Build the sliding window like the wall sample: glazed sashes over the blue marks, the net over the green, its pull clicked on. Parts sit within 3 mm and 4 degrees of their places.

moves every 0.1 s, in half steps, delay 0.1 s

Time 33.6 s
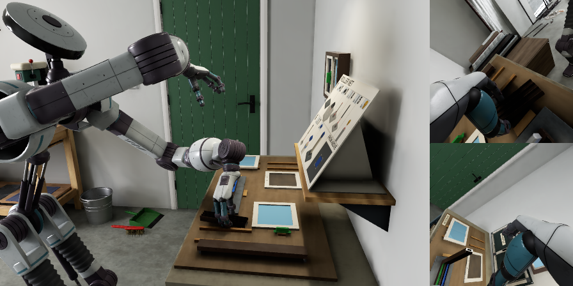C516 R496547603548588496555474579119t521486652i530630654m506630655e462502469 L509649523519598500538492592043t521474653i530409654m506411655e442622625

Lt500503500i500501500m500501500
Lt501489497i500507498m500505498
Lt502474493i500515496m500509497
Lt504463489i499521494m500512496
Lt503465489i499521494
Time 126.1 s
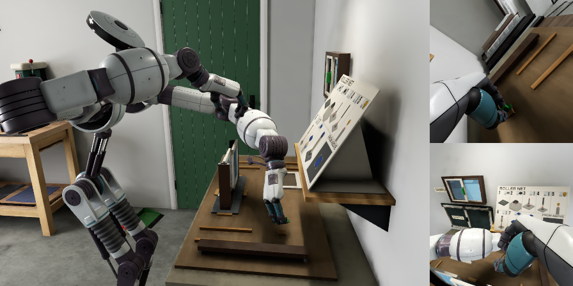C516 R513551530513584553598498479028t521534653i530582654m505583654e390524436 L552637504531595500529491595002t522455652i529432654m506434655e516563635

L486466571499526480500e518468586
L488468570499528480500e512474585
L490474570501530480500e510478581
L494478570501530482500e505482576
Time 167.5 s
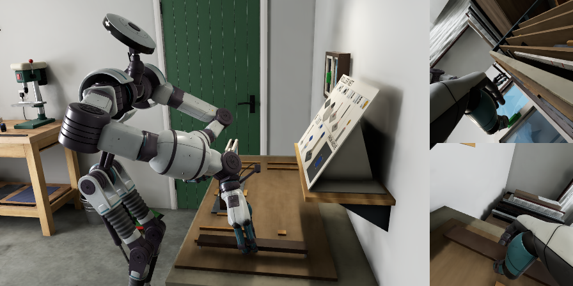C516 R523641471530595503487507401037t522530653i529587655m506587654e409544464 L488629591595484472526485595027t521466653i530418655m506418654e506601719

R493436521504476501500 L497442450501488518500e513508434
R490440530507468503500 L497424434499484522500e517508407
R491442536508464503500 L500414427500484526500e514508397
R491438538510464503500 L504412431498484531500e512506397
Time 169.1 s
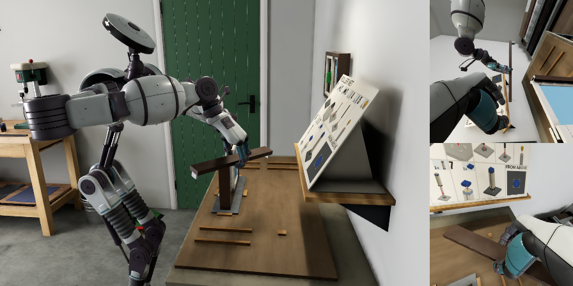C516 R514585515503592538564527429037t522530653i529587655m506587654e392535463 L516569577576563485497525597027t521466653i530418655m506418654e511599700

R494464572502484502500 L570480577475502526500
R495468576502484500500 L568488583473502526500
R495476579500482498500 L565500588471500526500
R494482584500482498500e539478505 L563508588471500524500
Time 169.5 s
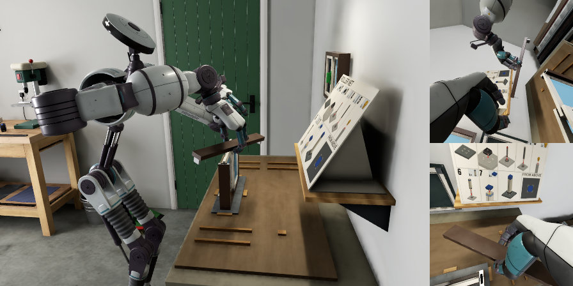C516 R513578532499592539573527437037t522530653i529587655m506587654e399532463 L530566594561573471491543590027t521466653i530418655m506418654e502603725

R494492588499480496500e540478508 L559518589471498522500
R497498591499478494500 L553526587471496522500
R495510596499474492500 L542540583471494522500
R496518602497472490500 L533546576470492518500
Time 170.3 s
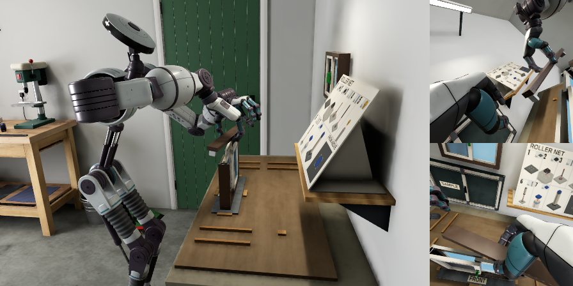C516 R512585573496595532594514470037t521530653i530587654m506587654e422527468 L544582624546569445467571562027t521466653i530418655m506418654e464619758

R500528557499476490500 L490540514484486504500
R499524547499482492500e534504511 L491534507486488504500
R499516533499488494500e523498509 L493524505490492501500
R499510522499492496500 L494516503494494501500
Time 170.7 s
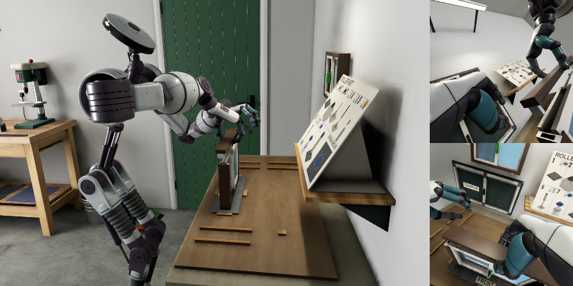C516 R512590584498595530598508484037t521530653i530587654m506587654e430528471 L542590626549565441460576551027t521466653i530418655m506418654e451629756

R500504512500494498500 L496506503
R499504504 L498506500
R500500500
hold
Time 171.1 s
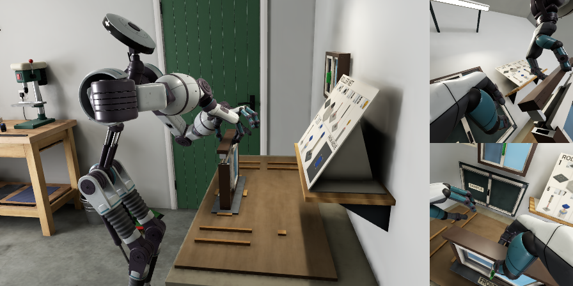C516 R512591586498595530599507487037t521530653i530587654m506587654e432528471 L542591627549564442459577550027t521466653i530418655m506418654e448631755

R500498502
hold
hold
hold
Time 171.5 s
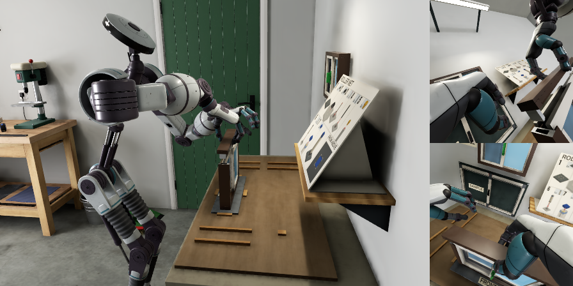C516 R512591586498595530599507487037t521530653i530587654m506587654e432528471 L542591627549564442459576550027t521466653i530418655m506418654e448631755

R506506497500502498500
R510512499501502496500
R508514499502502498500
R504512499t504534489m500486495
R500508500
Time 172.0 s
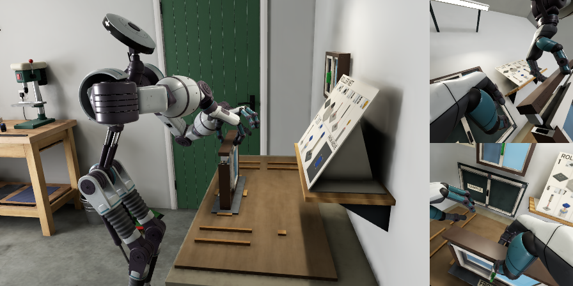C516 R513594586499595530599505485037t521530653i530587654m506587654e432530471 L542591627549564442459576550027t521466653i530418655m506418654e448631755

hold
R500500500
hold
hold
hold
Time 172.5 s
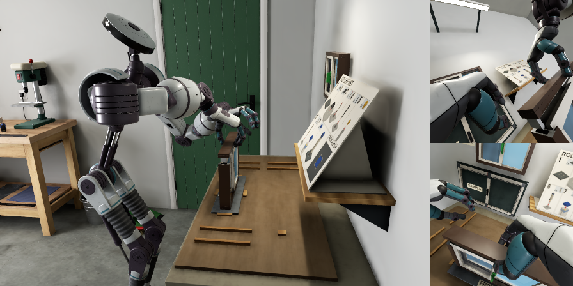C516 R513595586499595530599505485037t521530653i530587654m506587654e433530471 L542591627549564442459576550027t521466653i530418655m506418654e448631755

R500500500
R500506498
R500510498
R500510498
R500510498
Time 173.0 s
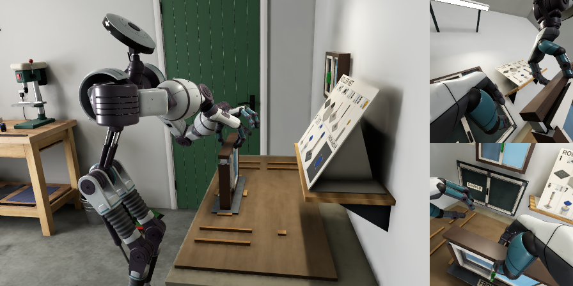C516 R513597585499595530599505485037t521530653i530587654m506587654e432531471 L542591627549564442459576550027t521466653i530418655m506418654e448631755

R498510500
R498510500
R500510500
R500510500500500498500
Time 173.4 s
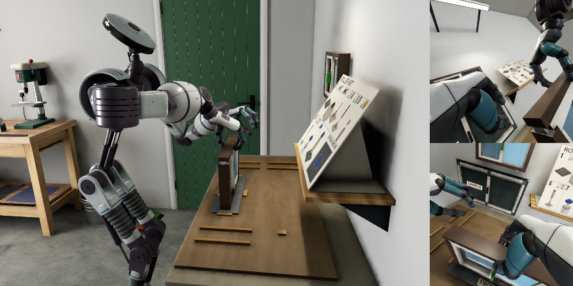C516 R513599585499595530599505485037t521530653i530587654m506587654e433533471 L542591627549564442459576550027t521466653i530418655m506418654e448631755

R500510500
R500510500
R500510500
R500510500
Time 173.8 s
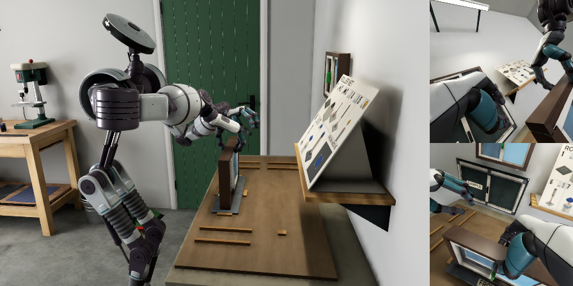C516 R513601585500595530599504485037t521530653i530587654m506587654e433534471 L542591627549564442459576550027t521466653i530418655m506418654e448631755

R500512500
R500514500
R500498500
hold
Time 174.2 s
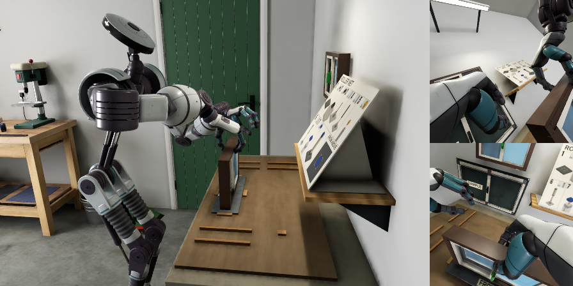C516 R513601585500595530599505485037t521530653i530587654m506587654e433534471 L541591627549564442459576550027t521466653i530418655m506418654e448631755

hold
R500500500
hold
hold
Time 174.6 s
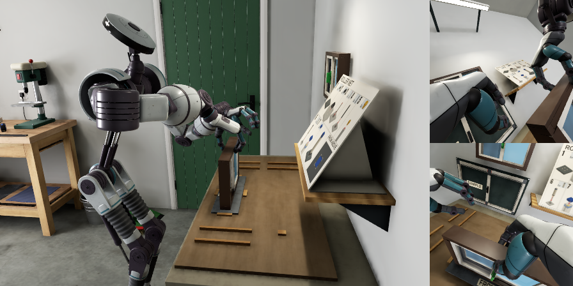C516 R513601585500595530599505485037t521530653i530587654m506587654e433534471 L541591627549564442459576550027t521466653i530418655m506418654e448631755

R500502500t502521495i500486497m500492498
Rt500504500i500498500m500498500
Rt500499500i500501500m500501500
hold
Rt500500499i500501500m500501500
Ri500501500m500501500
Rt500497500i500504500m500504500
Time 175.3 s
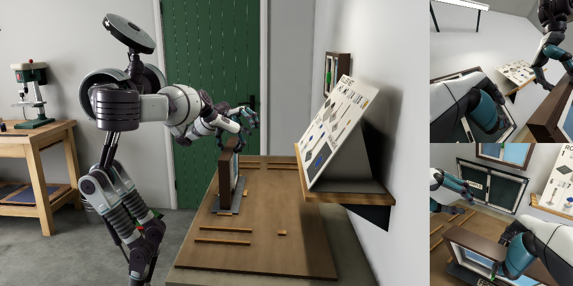C516 R513602585500595530599505485042t521527653i530589655m506589654e433534471 L542591627549564442459576550027t521466653i530418655m506418654e448631755

Rt500492500i500508500m500508500
Rt500489500i500509500m500509500
Rt500493500i500505500m500505500
Rt500498500
hold
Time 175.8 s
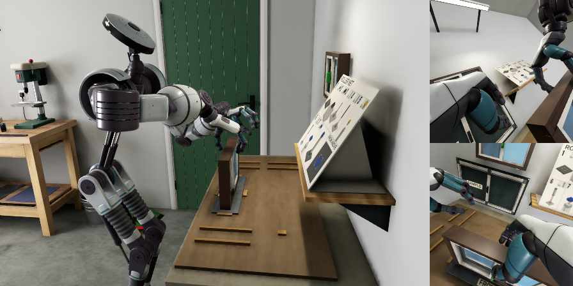C516 R513602585500595530599505485059t521518653i530598655m505597654e433534471 L542591627549564442459576550027t521466653i530418655m506418654e448631755

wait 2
R500482500 L501494508
R500466500 L503486518
R500454498 L502482526
R497448494 L500482530
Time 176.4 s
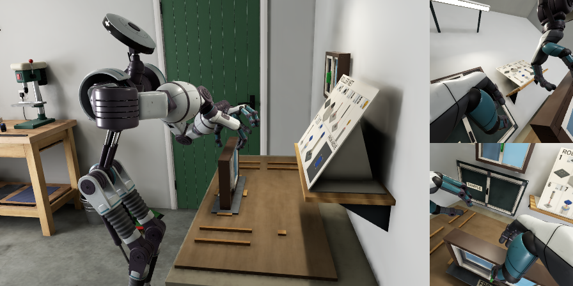C516 R513594585500595530599504485059t521518653i530598655m505597654e432532471 L542588631549564442459577550027t521466653i530418655m506418654e449628758

R498440486e479470497 L499478536
R497440476 L498476543
R493440467 L495476547
R488444459 L493478549
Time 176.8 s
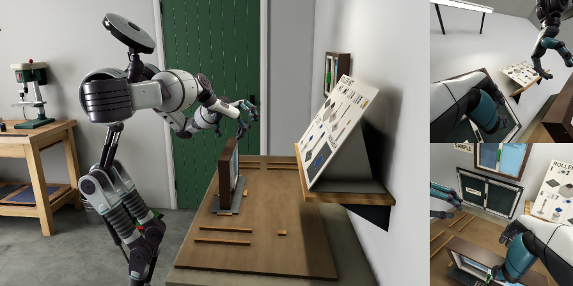C516 R512581579500595531599504485059t521518653i530598655m505597654e425527469 L541583640549564442459577550027t521466653i530418655m506418654e446619768

R486450458 L490476546
R486460462 L490480542
R490470471 L492486531
R493480481 L497492521
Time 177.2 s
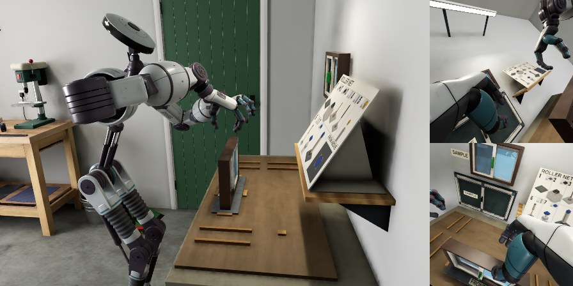C516 R509573572501595531599504485059t521518653i530598655m505597654e414527466 L539579648549564441459577550027t521466653i530418655m506418654e442610778

R497490490 L500496512
R501496494
hold
R500500500
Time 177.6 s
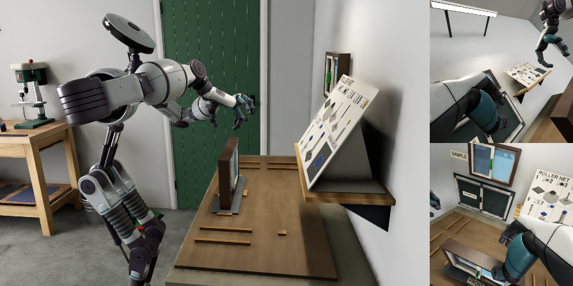C516 R509572571500595531599504485059t521518653i530598655m505597654e413527466 L539578650549564441459577550027t521466653i530418655m506418654e441608780

R498500500498500500500
hold
hold
hold
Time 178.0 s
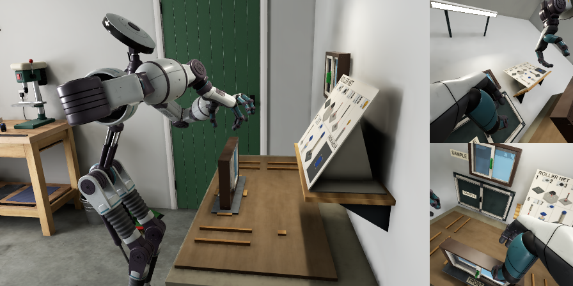C516 R509572571500595530599504485059t521518653i530598655m505597654e413527466 L539578650549564442459577550027t521466653i530418655m506418654e441608780

hold
hold
hold
hold
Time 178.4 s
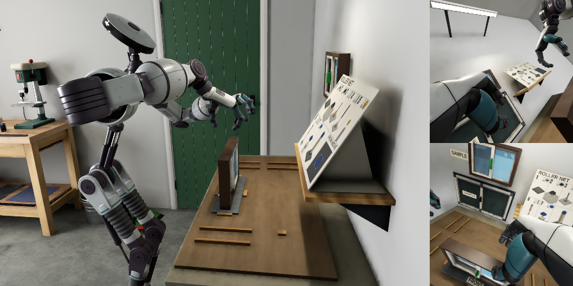C516 R509572571500595530599504485059t521518653i530598655m505597654e413527466 L539578650549564442459577550027t521466653i530418655m506418654e441608780

hold
hold
hold
hold
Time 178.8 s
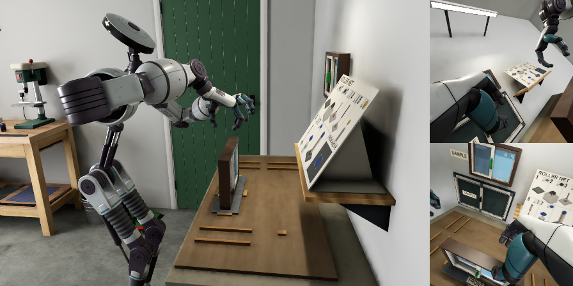C516 R509572571500595530599504485059t521518653i530598655m505597654e413527466 L539578650549564442459577550027t521466653i530418655m506418654e441608780

done
